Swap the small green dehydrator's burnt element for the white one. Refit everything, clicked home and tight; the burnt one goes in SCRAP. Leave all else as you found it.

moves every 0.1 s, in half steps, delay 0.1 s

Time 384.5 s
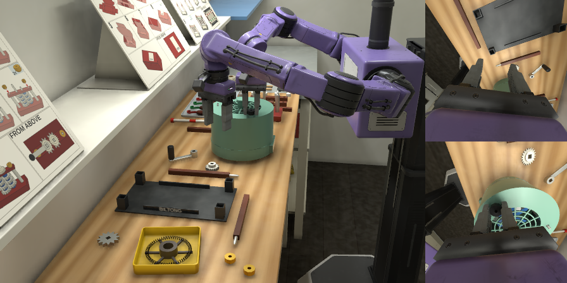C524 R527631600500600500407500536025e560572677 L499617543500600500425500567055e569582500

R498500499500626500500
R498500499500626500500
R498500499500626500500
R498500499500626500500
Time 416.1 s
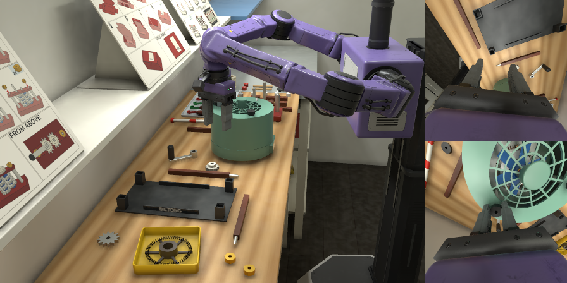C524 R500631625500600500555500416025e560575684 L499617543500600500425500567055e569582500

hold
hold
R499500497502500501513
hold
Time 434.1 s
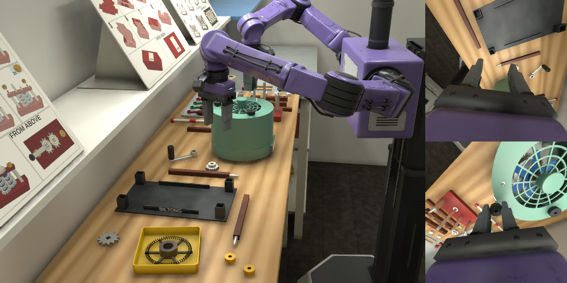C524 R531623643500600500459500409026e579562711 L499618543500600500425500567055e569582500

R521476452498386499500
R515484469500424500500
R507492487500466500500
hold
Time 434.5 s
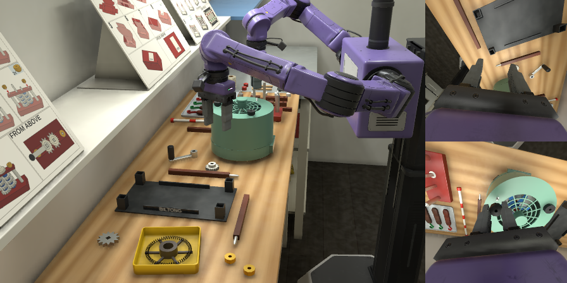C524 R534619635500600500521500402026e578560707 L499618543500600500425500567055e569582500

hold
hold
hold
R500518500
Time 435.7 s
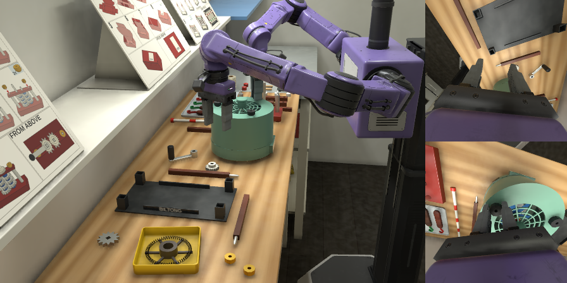C524 R534630635500600500522500402026e575564708 L499617543500600500425500567055e569582500

hold
hold
R500502500500548500500
R500502500500596500500
R500502500500624500500
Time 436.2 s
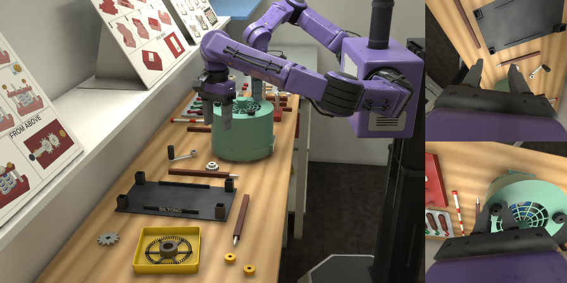C524 R534630635500600500494500400026e575564708 L499618543500600500425500567055e569582500

R500502500500628500500
R500502500500630500500
R500502500500632500500
R500502500500632500500
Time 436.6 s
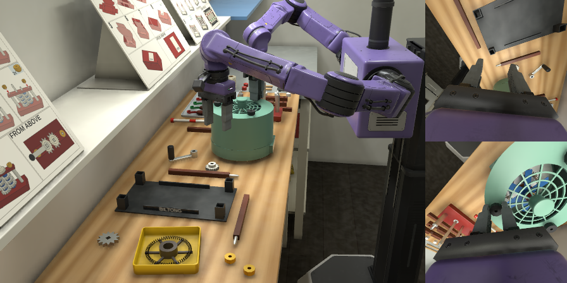C524 R534630636500600500421500439026e575564708 L499618543500600500425500567055e569582500

R500502500500630500500
R500502500500630500500
R500502500500630500500
R500502500500630500500
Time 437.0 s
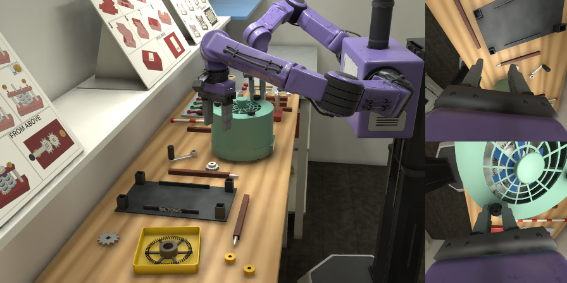C524 R535630636500600500402500520026e575565708 L499617543500600500425500567055e569582500

R500502500500630500500
R500502500500630500500
R501502498500632500500
R501502498500632500500
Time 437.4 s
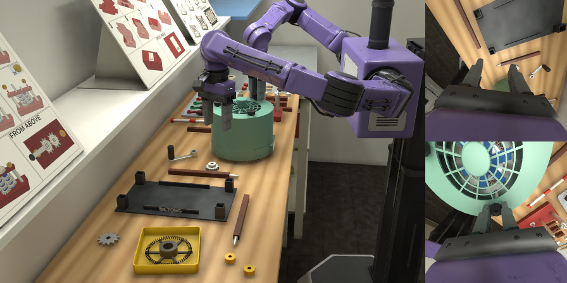C524 R535630636500600500451500587026e575565708 L499618543500600500425500567055e569582500

R501502498500630500500
R500502500500630500500
R500502500500630500500
R500502500500630500500
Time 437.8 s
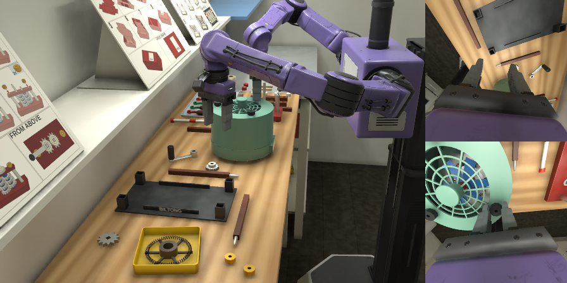C524 R535630635500600500534500594026e575564708 L499618543500600500425500567055e569582500

R500502500500630500500
R500502500500632500500
R500502500500632500500
R500502500500630500500
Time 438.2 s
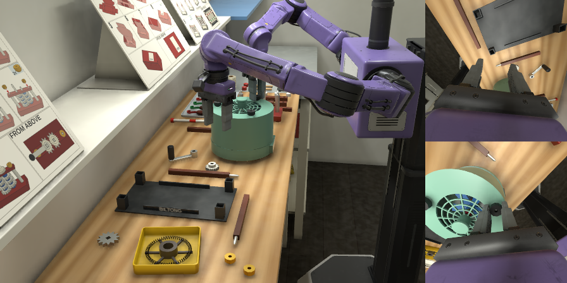C524 R535630635500600500593500536026e575564708 L499618543500600500425500567055e569582500

R500502500500630500500
R500502500500630500500
R500502500500624500500
R500502500500584500500
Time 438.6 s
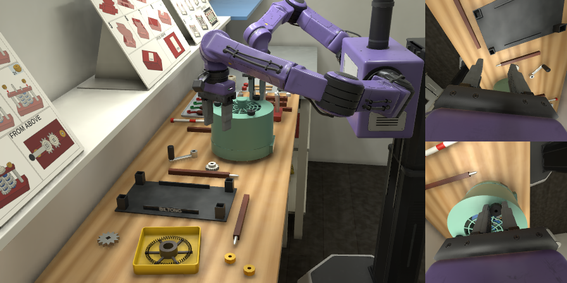C524 R534630635500600500589500454026e575564708 L499618543500600500425500567055e569582500

hold
hold
R500502500500502500500
hold
hold
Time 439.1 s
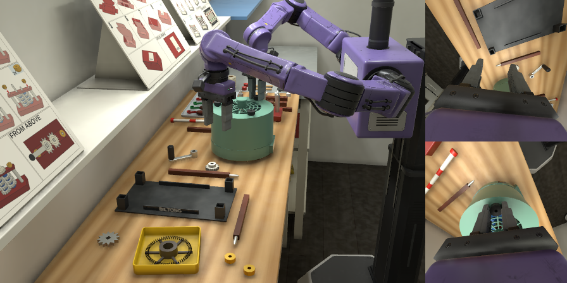C524 R534630635500600500580500440026e575564708 L499618543500600500425500567055e569582500

R500502500500500500513
hold
hold
hold
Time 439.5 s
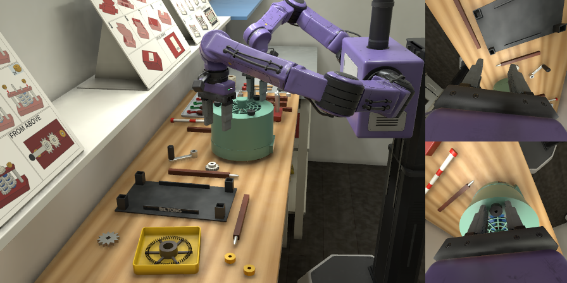C524 R534631635500600500580500440039e575565708 L499618543500600500425500567055e569582500

R500500500500476500500
R500500500500432500500
R500500500500394500500
R502500501500376500500
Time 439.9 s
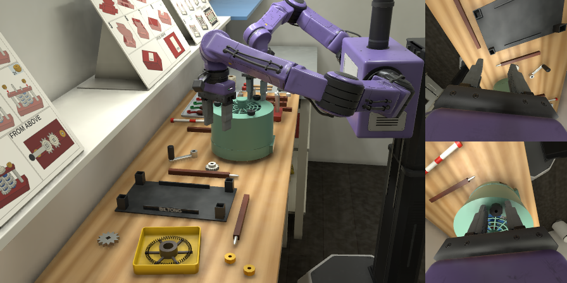C524 R534631635500600500596500473039e575565708 L499618543500600500425500567055e569582500

R502498501500374500500
R500498500500374500500
R500500500500374500500
R500500500500374500500
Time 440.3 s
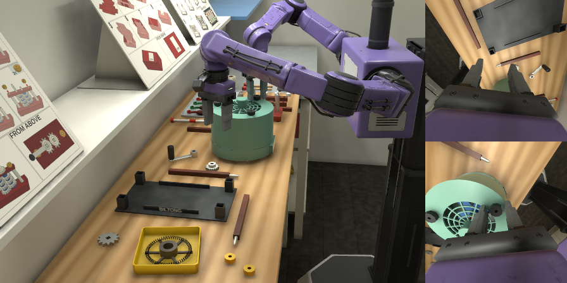C524 R534630635500600500584500554039e575565708 L499618543500600500425500567055e569582500

R500500500500374500500
R500500500500374500500
R500500500500374500500
R500500500500374500500
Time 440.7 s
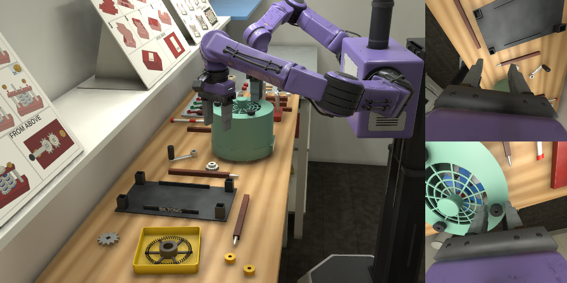C524 R534631635500600500516500599039e575565708 L499618543500600500425500567055e569582500

R500500500500374500500
R500500500500374500500
R502500501500374500500
R502500501500374500500
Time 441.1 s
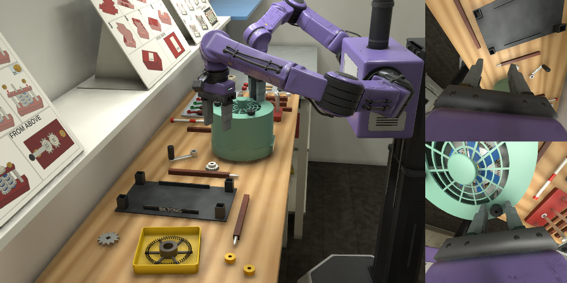C524 R534631635500600500437500578039e575565708 L499618543500600500425500567055e569582500

R500500500500374500500
R500500500500374500500
R500500500500374500500
R500500500500374500500
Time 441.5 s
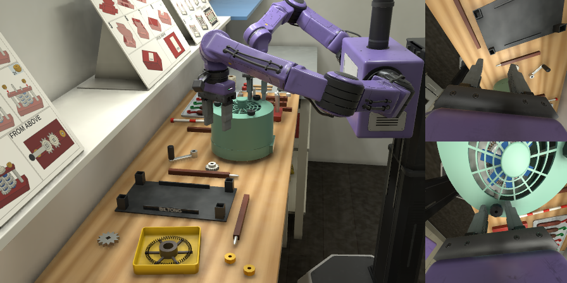C524 R535631635500600500400500506039e575565708 L499618543500600500425500567055e569582500

R499498502500374500500
R499498502501374498500
R500500500501374498500
R500500500500374500500
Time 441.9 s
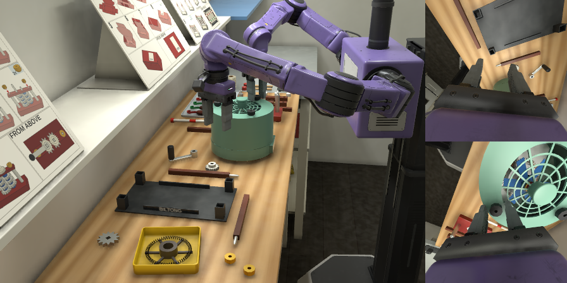C524 R534630636500600500429500430039e575565708 L499618543500600500425500567055e569582500

R500500500500400500500
R500500500500444500500
R500500500500480500461
hold
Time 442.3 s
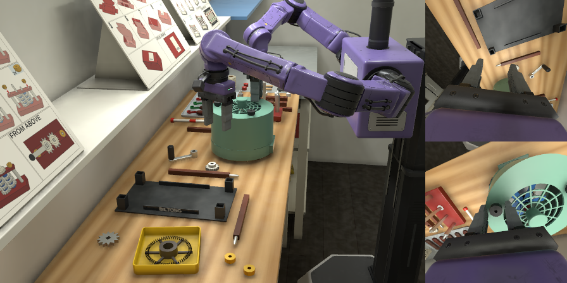C524 R534631635500600500468500405027e575565708 L499618543500600500425500567055e569582500

hold
hold
R500500500500526500500
R500500500500570500500
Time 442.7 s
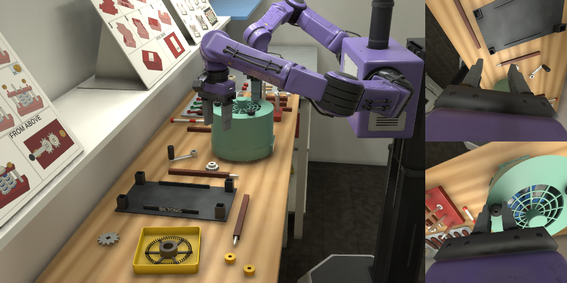C524 R534631636500600500464500407025e575565708 L499618543500600500425500567055e569582500

R500500500500608500500
R500500500500622500500
R500500500500626500500
R500500500500626500500
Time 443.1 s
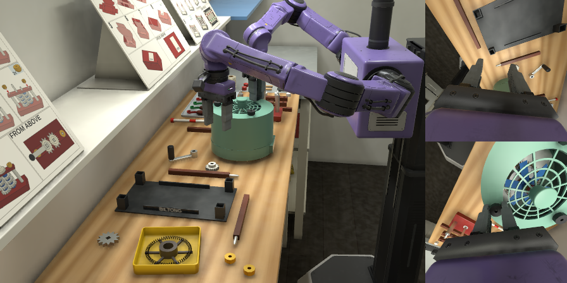C524 R534631636500600500410500457025e575565708 L499618543500600500425500567055e569582500

R500500500500626500500
R500500500500626500500
R500500500500626500500
R500500500500626500500
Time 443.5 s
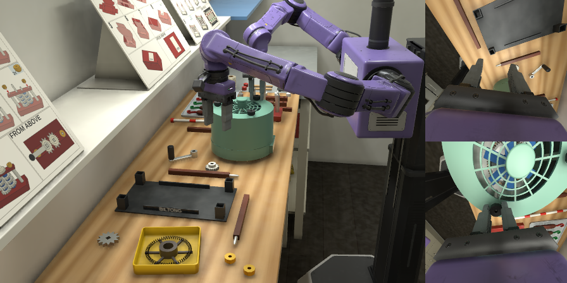C524 R535631636500600500408500538025e575565708 L499618543500600500425500567055e569582500

R500500500500626500500
R500500500500626500500
R500500500500626500500
R500500500500626500500
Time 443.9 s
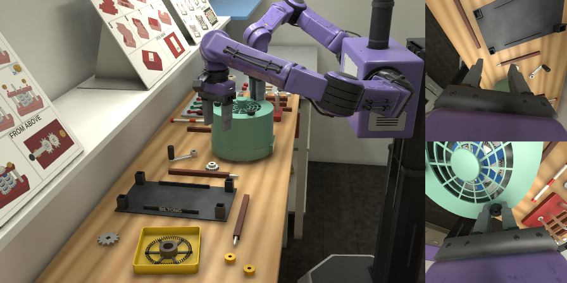C524 R535631636500600500466500594025e575565708 L499618543500600500425500567055e569582500

R500500500500626500500
R500500500500626500500
R500500500500626500500
R500500500500626500500
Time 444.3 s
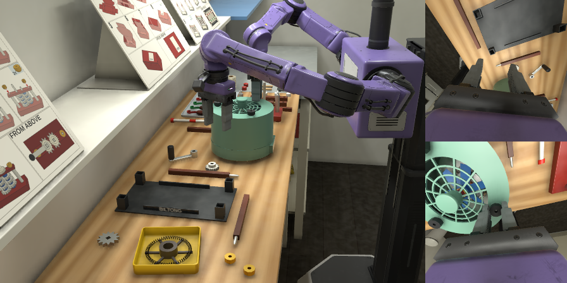C524 R535631635500600500547500588025e575565709 L499618543500600500425500567055e569582500

R500500500500626500500
R500500500500626500500
R500500500500626500500
R500500500500626500500
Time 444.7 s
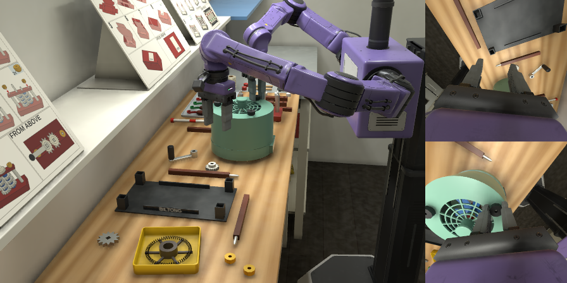C524 R535631635500600500597500524025e575565709 L499618543500600500425500567055e569582500

R500500500500626500500
R500500500500626500500
R500500500500602500500
R500500500500558500500
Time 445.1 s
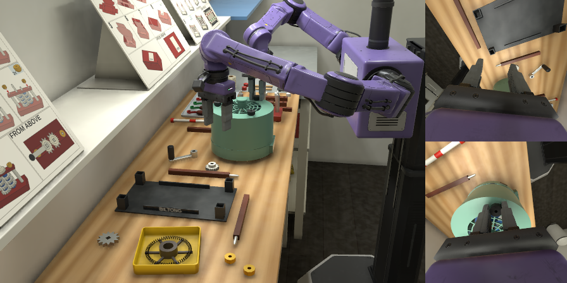C524 R534631635500600500585500447025e574566709 L499618543500600500425500567055e569582500

hold
hold
hold
R500500500500500500513
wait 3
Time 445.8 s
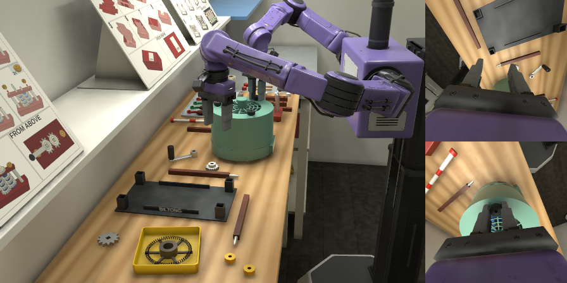C524 R534631635500600500580500440025e574566709 L499618543500600500425500567055e569582500

hold
hold
R500500500500492500500
R500500500500454500500
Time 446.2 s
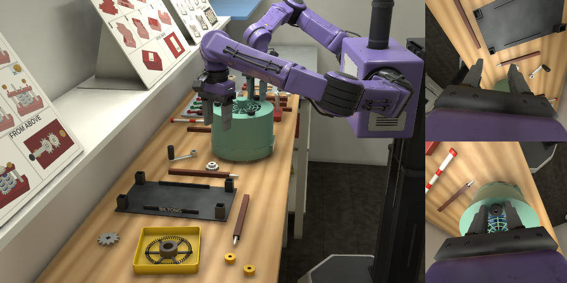C524 R534631635500600500581500441038e574566709 L499618543500600500425500567055e569582500

R502500501500410500500
R502500501500382500500
R500498500500374500500
R500498500500374500500
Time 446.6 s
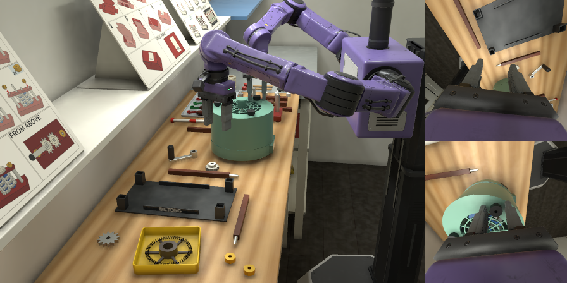C524 R535631635500600500600500505038e575565709 L499618543500600500425500567055e569582500

R500500500500374500500
R500500500500374500500
R500500500500374500500
R500500500500374500500
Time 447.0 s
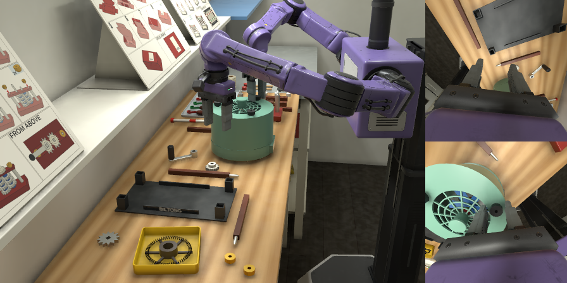C524 R534631635500600500563500578038e574565708 L499618543500600500425500567055e569582500

R500500500500374500500
R500500500499374502500
R500500500499374502500
R502500501500374500500
